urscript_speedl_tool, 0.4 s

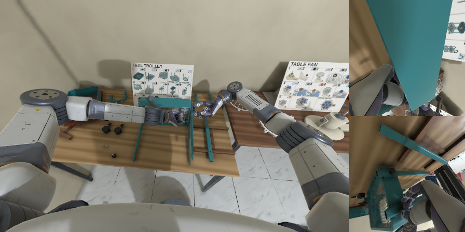R 115 459 448, -100 0 6, -4 78 -62, 14, tips 15 32 125, 24 60 125, 6 62 125, -10 43 56, -22 42 51. L 69 463 435, 92 -3 40, 7 -97 -23, 0, tips 17 -37 125, 17 -51 125, 6 -44 65, -10 -42 58, -22 -41 52. Base. Head 5 49. Camera 619, 0 76 65, 100 0 0

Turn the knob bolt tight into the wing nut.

speedl(in_tool([-0.003, -0.001, 0.000, 0.00, 0.00, 0.46]), a=5) # right
rq_move(254) # right
set_thumb([-0.002, -0.008, 0.004]) # right
set_index([0.001, 0.004, 0.001]) # right
set_middle([0.000, -0.001, -0.001]) # right
set_ring([0.000, 0.000, 0.000]) # right
set_little([0.000, 0.000, 0.000]) # right
speedl(in_tool([0.000, 0.000, 0.000, 0.00, 0.00, 0.00]), a=5) # left
rq_move(255) # left
set_thumb([0.000, 0.000, 0.000]) # left
set_index([0.000, 0.000, 0.000]) # left
set_middle([0.000, 0.000, 0.000]) # left
set_ring([0.000, 0.000, 0.000]) # left
set_little([0.000, 0.000, 0.000]) # left
set_base([0.000, 0.000, 0.000])
set_head([0.00, 0.00])
